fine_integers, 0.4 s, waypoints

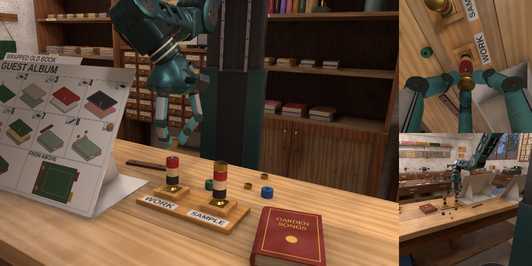R 523 -12 135, 0 0 -100, 41 -91 0, 20, tips 0 -17 152, 16 9 152, -16 9 153. Base. Camera 1108 205 320, -93 -26 -27, -27 96 3
52298,-1210,13517,-30689,-6629,67,1970,0,-1699,15247,1605,927,15232,-1638,946,15253,0,0,0

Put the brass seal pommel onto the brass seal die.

52379,-999,11429,-30693,-6639,36,490,0,-534,14701,133,122,14429,-163,89,14441,20,1,1
